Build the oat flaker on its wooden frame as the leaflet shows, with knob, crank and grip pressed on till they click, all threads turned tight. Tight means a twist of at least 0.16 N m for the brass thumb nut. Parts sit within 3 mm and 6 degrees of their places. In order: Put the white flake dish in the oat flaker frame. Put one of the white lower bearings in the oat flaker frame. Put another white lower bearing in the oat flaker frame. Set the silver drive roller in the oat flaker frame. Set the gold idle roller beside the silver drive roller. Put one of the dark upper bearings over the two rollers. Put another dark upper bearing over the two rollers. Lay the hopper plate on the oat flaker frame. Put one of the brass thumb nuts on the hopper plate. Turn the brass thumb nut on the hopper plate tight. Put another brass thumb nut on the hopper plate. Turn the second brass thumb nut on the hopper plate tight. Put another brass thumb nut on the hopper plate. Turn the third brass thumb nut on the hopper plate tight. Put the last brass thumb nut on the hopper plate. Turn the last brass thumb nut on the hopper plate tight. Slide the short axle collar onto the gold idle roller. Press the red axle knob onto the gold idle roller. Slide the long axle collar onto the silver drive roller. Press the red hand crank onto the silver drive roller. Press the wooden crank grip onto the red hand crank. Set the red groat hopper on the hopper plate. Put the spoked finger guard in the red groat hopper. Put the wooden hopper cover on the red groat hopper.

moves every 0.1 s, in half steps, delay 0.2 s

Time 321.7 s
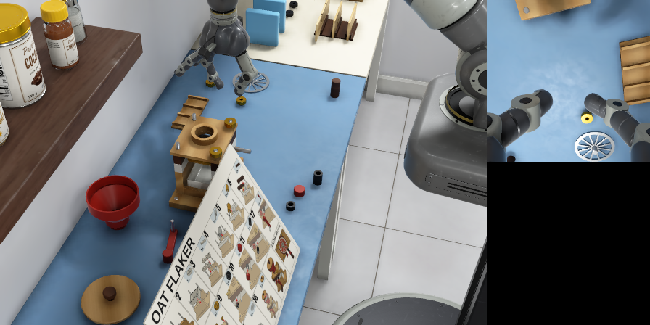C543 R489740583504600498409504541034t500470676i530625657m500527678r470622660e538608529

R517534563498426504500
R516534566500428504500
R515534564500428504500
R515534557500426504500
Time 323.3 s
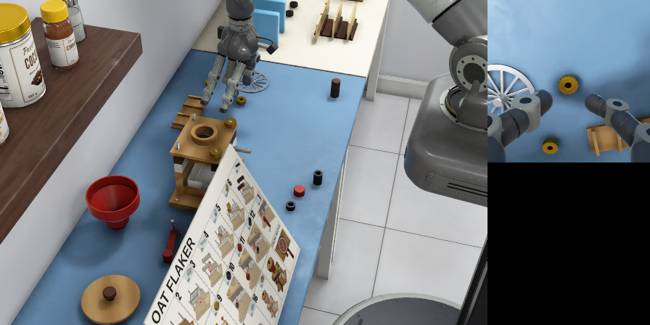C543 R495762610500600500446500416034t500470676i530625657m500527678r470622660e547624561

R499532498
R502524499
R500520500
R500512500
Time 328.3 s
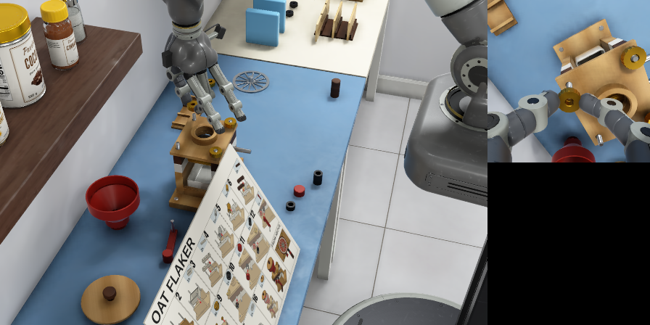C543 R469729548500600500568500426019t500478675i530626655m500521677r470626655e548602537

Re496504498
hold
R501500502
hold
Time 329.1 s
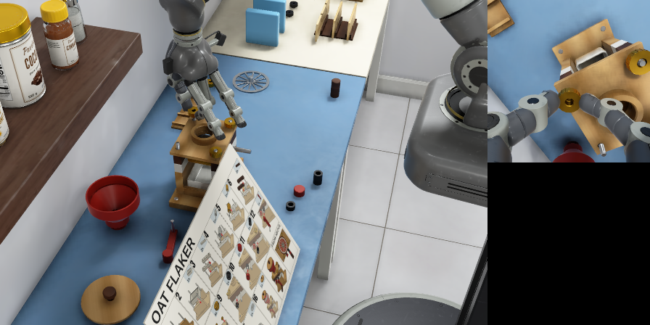C543 R469732548500600500567500426019t500478675i530626655m500521677r470626655e546603536

R500504500
hold
hold
R500498500500546500500
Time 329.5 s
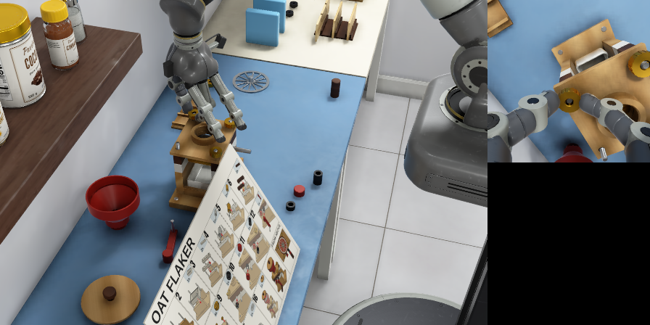C543 R469733548500600500567500426019t500478675i530626655m500521677r470626655e546604536

R501496497500594500500
R501496497500608500500
R501498497500608500500
R499498498502608499500
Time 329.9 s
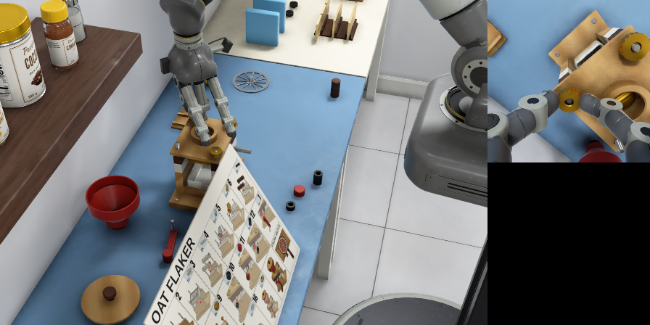C543 R469733548500600500528499404019t500478675i530626655m500520677r470626655e544603532

R499496498502608499500
R499498498501610502500
R499498498501610502500
R499498498500608500500
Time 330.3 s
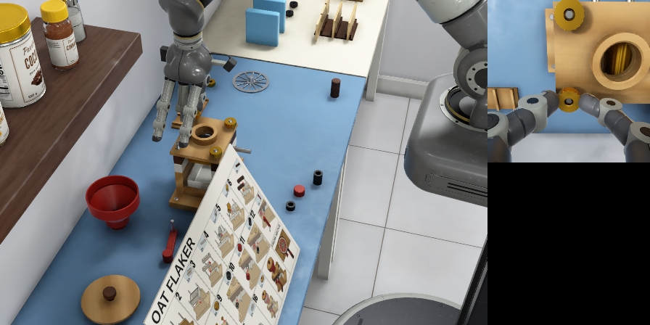C543 R469733548500600500447500415019t500478675i530626655m500520677r470626655e542602524

R499498498500608500500
R499498498500608500500
R497498499500608500500e484504456
R497498499500608500500
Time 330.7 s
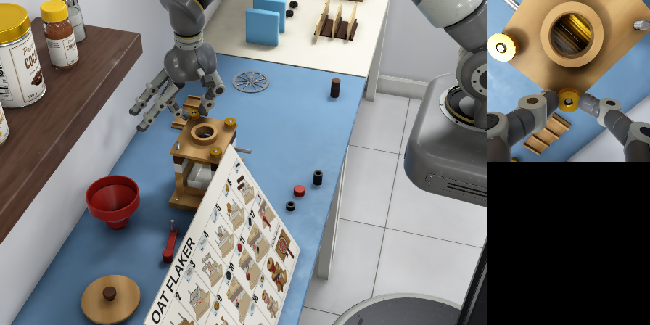C543 R469733548500600500402500483019t500478675i530626655m500520677r470626655e539602517

R497498499500608500500
R500498500500608500500
R500498500500608500500
R498498501502608499500
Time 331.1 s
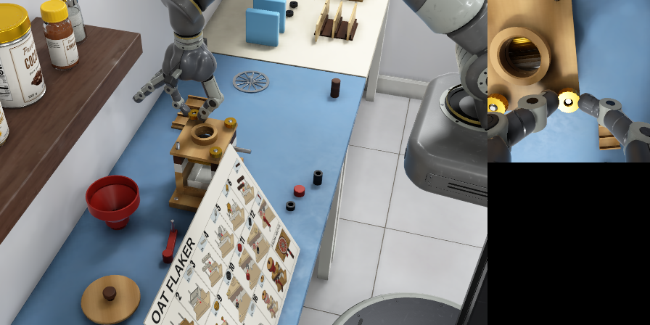C543 R469733548500600500421500562019t500477675i530626655m500520677r470626655e536604508

R498498501502608499500
R498498501501608502500
R500498500501610502500
R500498500500608500500
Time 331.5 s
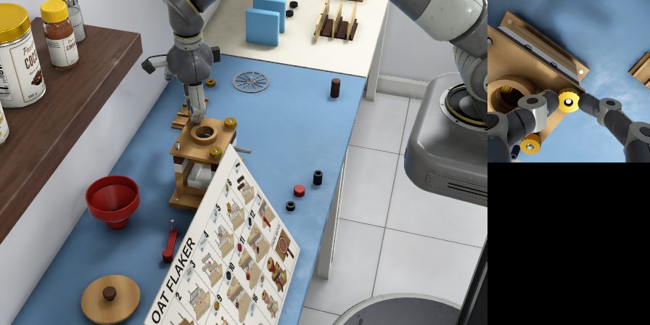C543 R469733548500600500493500600019t500477675i530626655m500520677r470626655e532607499

R498498501500608500500
R498498501500608500500e481530452
R500498500500608500500
R500498500500608500500
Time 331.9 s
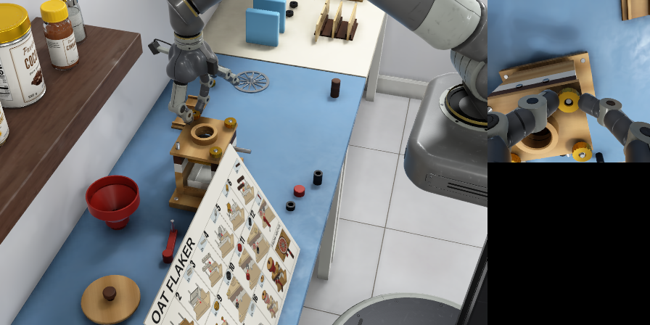C543 R469733548500600500570500572019t500478675i530626655m500520677r470626655e529612489

R501498502500608500500
R501500502500608500500
R500498500500602500500
R500498500500562500500
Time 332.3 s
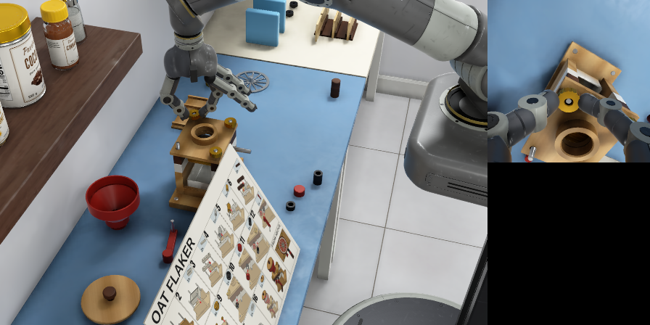C543 R469733548500600500600500496019t500478675i530626655m500520677r470626655e525620480

R501498502500520500500
R501498502
hold
Rt500512496m500482493
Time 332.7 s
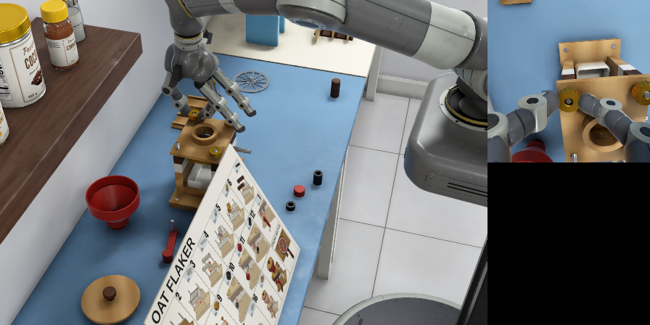C543 R469733548500600500591500459019t500478675i530626655m500520677r470626655e524623477

Rt500504499m500494498
Rt500499500m500501500
Rt500498500m500502500
Rt500497500m500503500
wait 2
Rt500498500i500499501m500501500r500499501
R500500500500492500500t500498500m500501500
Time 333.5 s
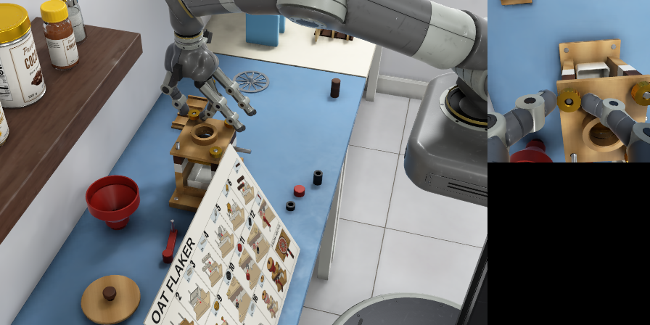C543 R469733548500600500591500459027t500474676i530626655m500524678r470626655e524623477

R500496500500452500500
R500494500500410500500m500501500r500499501
R500494500500390500500
R500496500500386500500
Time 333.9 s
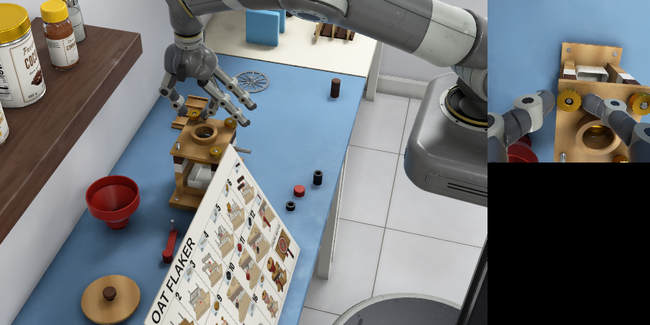C543 R469733548500600500600500494030t500472676i530625656m500525678r470625656e526618481

R500498500500386500500
R500500500500386500500
R500500500500386500500
R500500500500388500500
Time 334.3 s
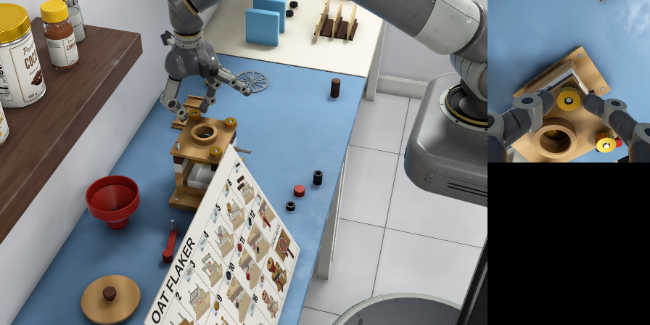C543 R469732548500600500568500574030t500472676i530625656m500526678r470625656e530610491

R500498500500388500500
R500498500500388500500e515484538
R500500500500388500500
R500500500499388498500
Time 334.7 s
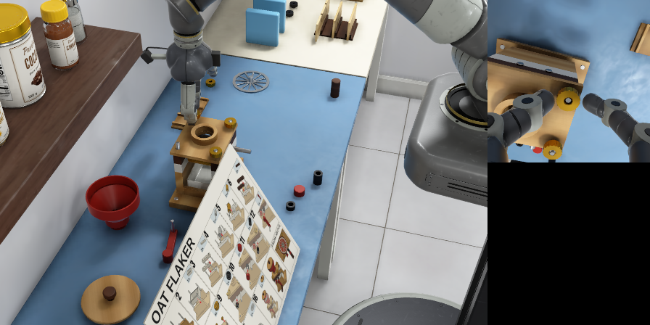C543 R469732548500600500487499599030t500472676i530625656m500526678r470625657e534605500

R500500500499386498500
R500498500500386500500
R502498499500388500500
R502500499500388500500
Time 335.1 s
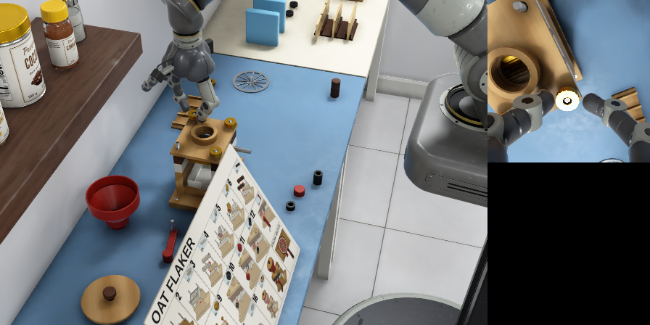C543 R468732548500600500415500553030t500472676i530625656m500526678r470625657e537603510

R500500500500388500500
R500500500499388498500
R500500500499386498500
R500500500500386500500e512498533
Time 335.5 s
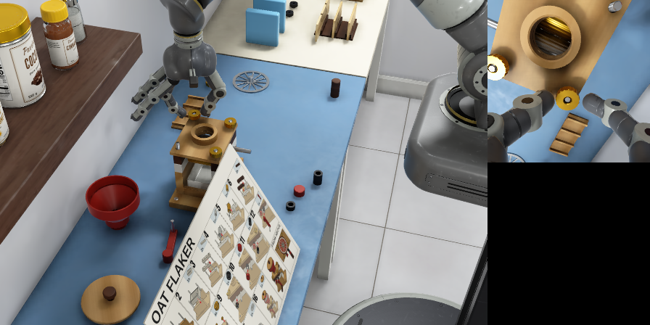C543 R469732548500600500405500470030t500472676i530625656m500526678r470625657e540601518

R500500500500388500500
R500500500500388500500
R501500502498390501500
R501500502497392499500
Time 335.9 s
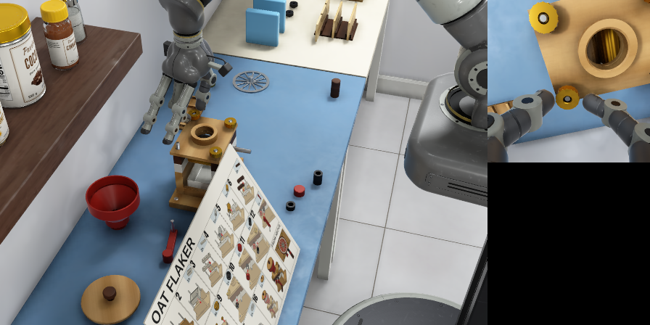C543 R469732548500600501463500407030t500472676i530625656m500526678r470625657e543601526

R500500500497392499500
R499500498497392499500
R500504500499392498500
R501506502500394500500e505512526
